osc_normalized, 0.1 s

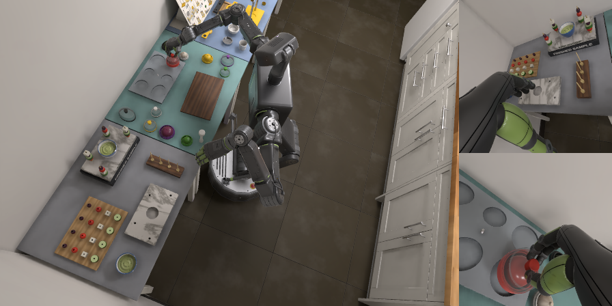R 544 -395 121, -1 1 -100, 94 -35 -1, 13, tips 15 34 124, 25 62 125, 6 61 125, -10 43 56, -22 42 51. L 293 367 386, 0 -1 -100, -98 -19 0, 96, tips 15 12 123, 21 -106 124, 4 -106 125, -13 -107 122, -28 -104 102. Base. Camera 354 901 1593, -10 -41 -91, -99 -2 12

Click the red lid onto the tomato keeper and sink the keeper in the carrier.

[-0.009, -0.001, -0.039, -0.001, 0.010, 0.000, 1.00, 0.002, -0.008, 0.008, 0.000, 0.000, 0.000, 0.000, 0.000, 0.000, 0.000, 0.000, 0.000, 0.000, 0.000, 0.000, 0.000, 0.000, 0.000, 0.000, 0.000, 0.000, -1.00, 0.000, 0.000, 0.000, 0.000, 0.000, 0.000, 0.000, 0.000, 0.000, 0.000, 0.000, 0.000, 0.000, 0.000, 0.000, 0.000, 0.000, 0.000]
